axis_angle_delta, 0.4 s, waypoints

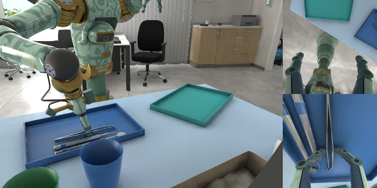R 394 -371 915, 8 19 -98, -91 41 0, 12, tips 0 -12 97, 0 11 97. L 355 -46 1191, 0 0 -100, 0 -100 0, 83, tips 0 50 96, 0 -49 97. Camera 755 -636 1185, -55 74 -37, 80 60 1

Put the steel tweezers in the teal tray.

right position: 0.0 0.0 -0.2; rotation: -0.94 0.07 -0.33 0.1; gripper: 0.0; thumb: 0.0 1.0 -0.4; index: 0.0 -1.4 -0.6
left position: 0.0 0.0 0.0; rotation: -0.35 -0.88 0.33 0.1
